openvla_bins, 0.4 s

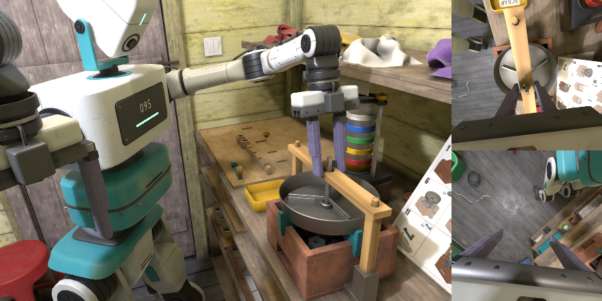R -212 133 403, 7 91 40, 61 -36 71, 128. L 220 37 692, 13 97 20, 96 -17 22, 43. Base. Camera 1403, -7 -92 -40

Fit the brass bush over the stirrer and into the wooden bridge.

128 128 128 128 128 128 255 128 121 125 128 128 128 101 128 128 128
